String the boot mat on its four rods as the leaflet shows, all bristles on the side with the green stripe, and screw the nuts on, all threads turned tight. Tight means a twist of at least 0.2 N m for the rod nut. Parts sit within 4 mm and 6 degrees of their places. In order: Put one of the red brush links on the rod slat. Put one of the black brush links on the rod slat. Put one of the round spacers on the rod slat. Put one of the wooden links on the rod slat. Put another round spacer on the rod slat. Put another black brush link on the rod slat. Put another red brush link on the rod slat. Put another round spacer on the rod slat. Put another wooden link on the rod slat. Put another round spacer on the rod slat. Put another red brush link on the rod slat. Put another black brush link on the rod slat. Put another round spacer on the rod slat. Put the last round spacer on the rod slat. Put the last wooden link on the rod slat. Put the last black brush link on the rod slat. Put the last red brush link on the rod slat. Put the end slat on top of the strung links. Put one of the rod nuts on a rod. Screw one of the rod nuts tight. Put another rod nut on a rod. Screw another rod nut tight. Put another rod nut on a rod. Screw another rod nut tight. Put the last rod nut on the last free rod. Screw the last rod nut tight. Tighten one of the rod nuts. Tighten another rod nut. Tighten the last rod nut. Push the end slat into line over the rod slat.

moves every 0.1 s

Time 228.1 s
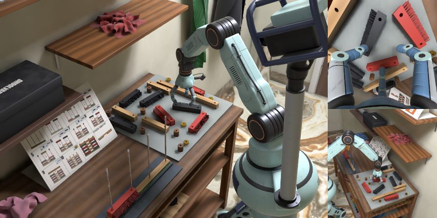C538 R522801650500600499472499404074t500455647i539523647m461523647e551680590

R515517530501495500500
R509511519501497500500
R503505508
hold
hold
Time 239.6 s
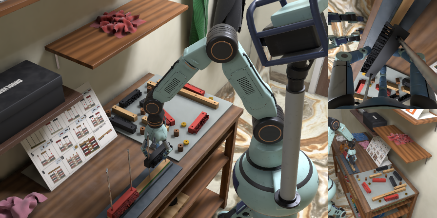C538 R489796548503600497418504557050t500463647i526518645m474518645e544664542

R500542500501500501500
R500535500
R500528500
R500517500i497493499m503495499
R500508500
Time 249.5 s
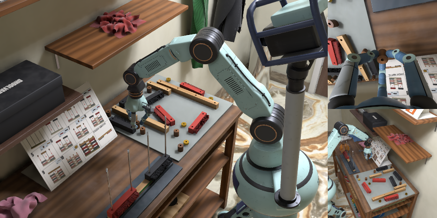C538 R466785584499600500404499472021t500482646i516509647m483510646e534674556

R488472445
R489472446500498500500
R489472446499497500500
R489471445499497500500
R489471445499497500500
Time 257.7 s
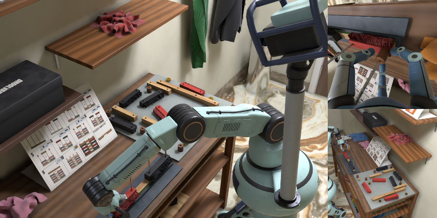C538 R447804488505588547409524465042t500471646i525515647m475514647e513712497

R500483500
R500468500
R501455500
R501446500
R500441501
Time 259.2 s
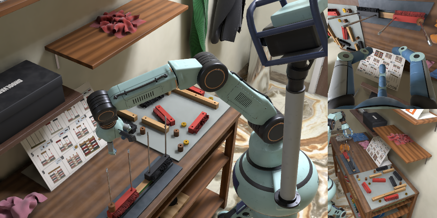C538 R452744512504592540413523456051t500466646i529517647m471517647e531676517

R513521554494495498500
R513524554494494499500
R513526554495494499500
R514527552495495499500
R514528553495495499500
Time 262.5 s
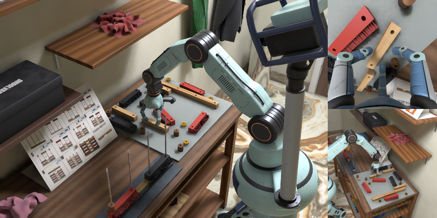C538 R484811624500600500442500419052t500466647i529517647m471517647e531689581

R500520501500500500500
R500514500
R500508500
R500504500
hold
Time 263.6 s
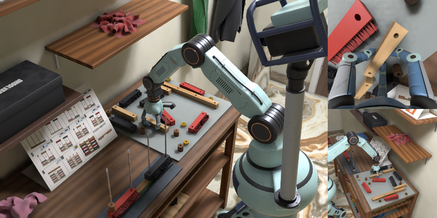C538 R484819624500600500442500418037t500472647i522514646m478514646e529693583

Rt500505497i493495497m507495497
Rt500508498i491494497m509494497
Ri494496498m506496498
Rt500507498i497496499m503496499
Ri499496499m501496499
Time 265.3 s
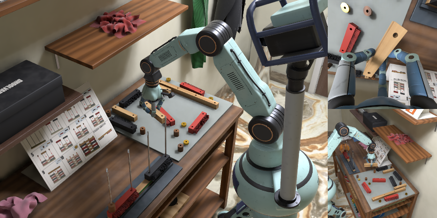C538 R483784605500600500419500441029t500473646i517511645m483511645e541671564

R498453459499519499500
R498454457499519499500i501495499m499495499
R497456456498520499500
R497457453498520499500
R498460452499519499500
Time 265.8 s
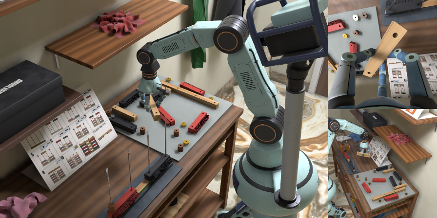C538 R482759582501600499403501475029t500473647i517511645m483511645e554660549

R499464450499519498500
R499468446499520498500
R499474443499520499500
R499479441499519499500
R500486440499519499500
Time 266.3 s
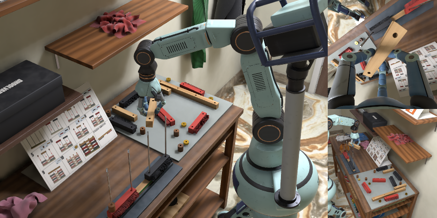C538 R482743552502600499401503512029t500473647i517511645m483511645e563655540

R501492439499520499500
R502496438499520499500
R502499437499519499500
R502501440499518499500
R502502448499516499500
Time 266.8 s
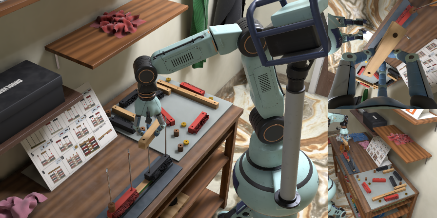C538 R483741519503600499412503547029t500473647i517511645m483511645e564655534

R502502462499512499500
R501502477499507499500
R500501489499503500500
R500500497499501500500
hold
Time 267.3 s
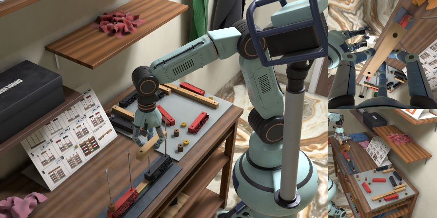C538 R484741507504600498418504557029t500473647i518511645m483511645e562655532

hold
hold
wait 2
R498501503
R495501507
R489502515
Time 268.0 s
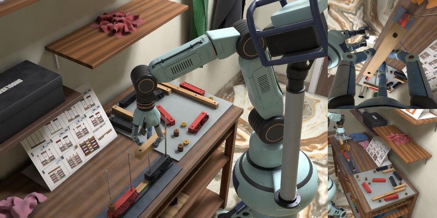C538 R483742508504600497418505557029t500473647i518511645m483511645e562656532

R485503521501500500500
R483504524
R482504525501500501500
R483505524
R486506521
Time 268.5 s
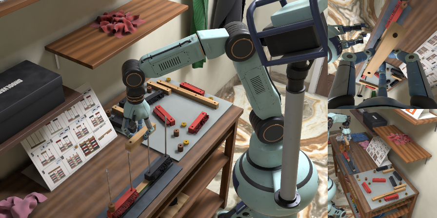C538 R473744522504600498418504557029t500473647i518511645m483511645e555658534

R490508514
R494508508501501501500
R498507503
R500504500
R500502500
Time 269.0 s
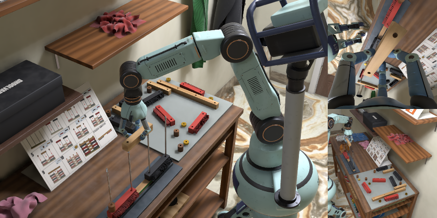C538 R471748526503600499419503558029t500473647i518511645m483511645e552660534

hold
hold
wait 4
R500501500
R501503500500499500500
R501504500
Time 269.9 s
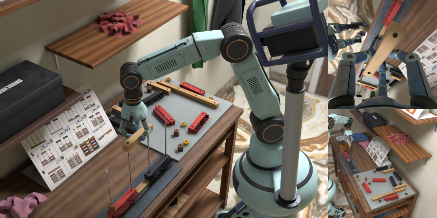C538 R471749526503600499418503557029t500473647i518511645m483511645e552660534

R500504500
R500505500
R500505500
R500505500
R500505500
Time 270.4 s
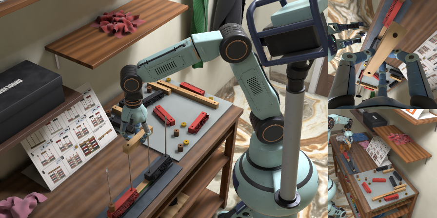C538 R471751526503600499418503557029t500473647i518511645m483511645e551660534

R500503500
R500501500
hold
hold
R500507500
R500516500501500500500
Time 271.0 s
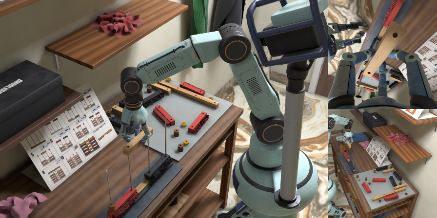C538 R471753526503600499418503557029t500473647i517511645m483511645e551660534

R500527500501500501500
R500536499501500502500
R500543500
R500546500501500501500
R500546500
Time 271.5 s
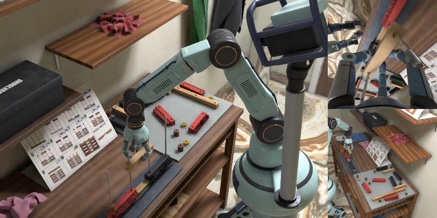C538 R471776526501600501418500557029t500473647i517511645m483511645e543664533

R500545500
R499546500
R499545500
R500539500
R500530501
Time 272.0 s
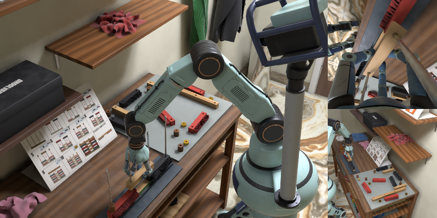C538 R471800525501600501418500557029t500473647i518511645m482510645e531673532

R500518501
R500509500
R500504500
hold
hold
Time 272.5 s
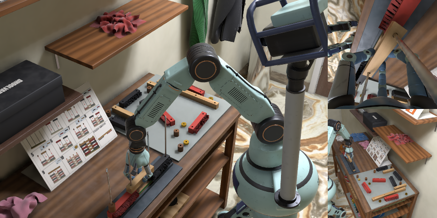C538 R471804526501600501418500557029t500473647i518510645m482510645e528676532

Rt500504499i501498500m500498500
Rt500501500i499500500m500500501
Rt500498500i502501500m498501500
Rt500496500i504502500m496502500
Rt500494500i508504501m491504500
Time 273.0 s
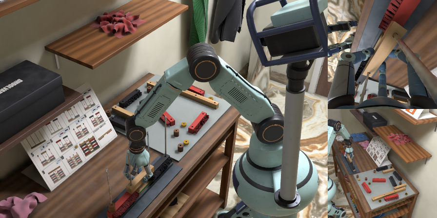C538 R471804526500600501418500557035t500470647i520512645m480512645e528676532

Ri508504501m491504501
Rt500499500i506503501
Ri504502501
hold
hold
R500493500
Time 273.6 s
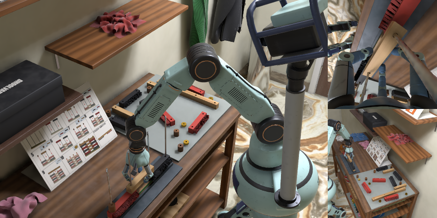C538 R471804526500600501418500557048t500467647i527516646m473516646e528676532

R500483500
R500469500
R500457500
R501447500
R501442500
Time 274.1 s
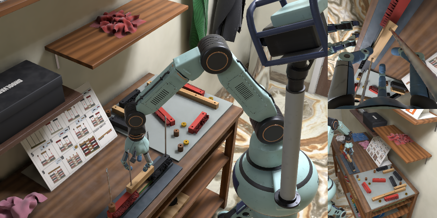C538 R471785526500600501418499557048t500467647i527516646m473516646e539667533

R500440500
R500441500
R500443502
R501446506t500506499i496497500m503498500
R503458518500499499500
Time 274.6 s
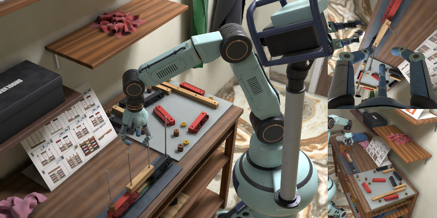C538 R471753527500600501418499557046t500468647i527516646m473515646e552659534

R505472531500498499500t500505500m504498501
R507490545500497500500t500502499i497498499m503498499
R508503553500496500500t500500501i499500500m501500500
R511514556500496500500
R513521554500496500500t500500501
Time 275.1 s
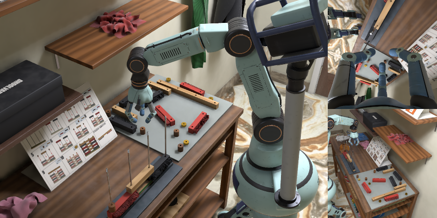C538 R475748551500600500415500552038t500473647i523514646m477513646e557657540

R515526552501496500500
R517530550501496500500
R519533547501496500500
R520535543501496500500
R522537540501496500500
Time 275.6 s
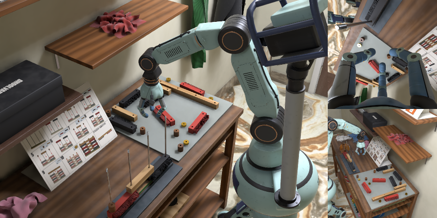C538 R485765578500600500411500545038t500473647i523514646m477514646e555659548

R523540538501496500500
R524541536501496500500
R526542534501496500500
R528543533501496500500
R528542531501497500500
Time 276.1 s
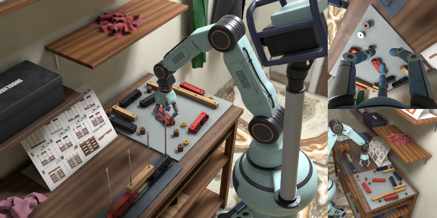C538 R499788598500600500408500538038t500473647i523514646m477514646e549665560

R526539528500497500500
R523535525500497500500
R517525518501498500500
R510514511
R505506505501499499500
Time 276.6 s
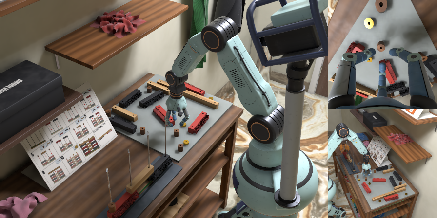C538 R510804610500600500406500534038t500473647i523514646m477514646e545671571

hold
R500500500500500500500
hold
hold
hold
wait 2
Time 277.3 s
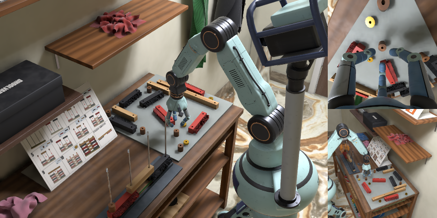C538 R510804610500600500406500534038t500473647i523514646m477514646e545671571

R500504500
R500509499
R500516499
R501522499
R501523500
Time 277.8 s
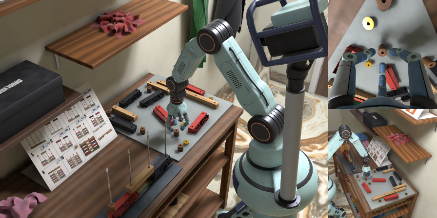C538 R511812610501600500406501534038t500473647i523514646m477514646e542675574

R500520500
R500514500
R500508500
R500504500
hold
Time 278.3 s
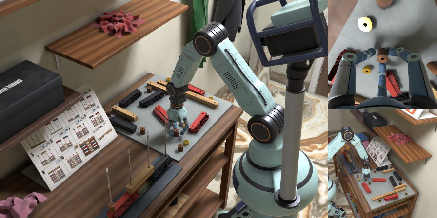C538 R511818610500600500406500534038t500473647i523514646m477514646e539679577

hold
Rt500506499i496497500m503498500
hold
Rm503498500
Rt500504500i496498500m504498500
Rt500504500i496498500
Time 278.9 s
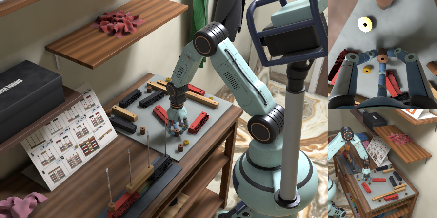C538 R511818610500600500406500534026t500480646i518511646m480511646e539679577

Rt500504500i496498500m504498500
Rt500504500i496497500m504498500
Rt500499500i501500500m504498500
Rt500501499i498498498m501499499
Rt500503498i495497497m503498498
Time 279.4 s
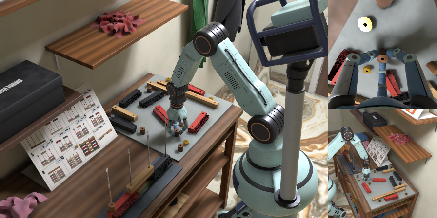C538 R511818610500600500406500534022t500481646i517510646m483510646e539679577

hold
Ri495498499
hold
hold
R500492500i496497498
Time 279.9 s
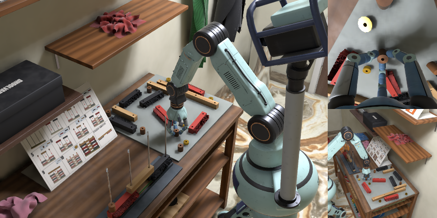C538 R511818610500600500406500534021t500482646i516510647m483510646e539679577

R499483499500499501500
R497469494500496501500
R494457489500491500500
R489450482500485500500
R485449476500481500500
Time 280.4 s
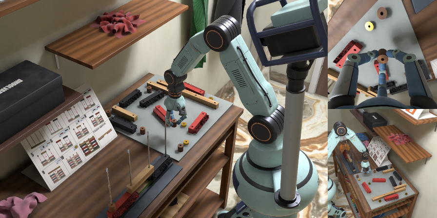C538 R507796604499600500401499517021t500482646i516510647m483510646e547668567

R482449472500479500500
R480450469500478500500
R481452467500478500500
R480452465500477500500
R481453462500477500500
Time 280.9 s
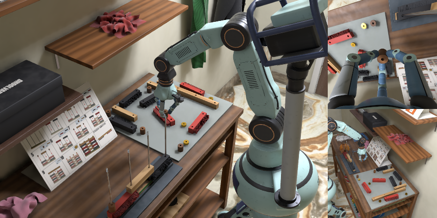C538 R496769586499600501403499475021t500482646i516510647m483510646e559658550

R483455461500478500500
R485456459500478500500
R487457458500477500500
R490462459499479501500
R492467463499482501500
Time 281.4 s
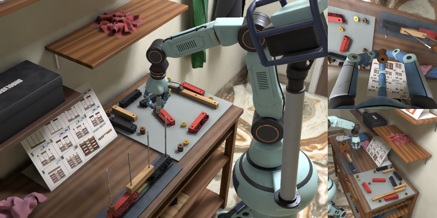C538 R490748565498600502420499441021t500482646i516510647m483510646e569653541

R495476473500487500500
R497486483500492500500
R498494492499496500500
R499498498
hold
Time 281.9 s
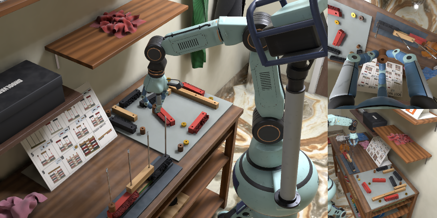C538 R488740557497600501429499430021t500482646i516510647m483510646e572653539

hold
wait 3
R505501501
R510503503500500499500
R517506504
R521509505499500498500
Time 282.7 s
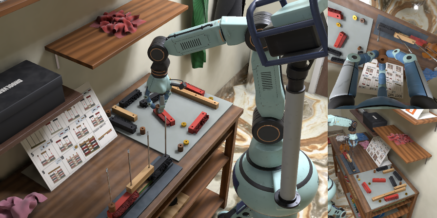C538 R492742558498600501429499430021t500482646i516510647m483510646e575652539

R518510505
R511511503i497496498
R504509501
R501505500
R500502500
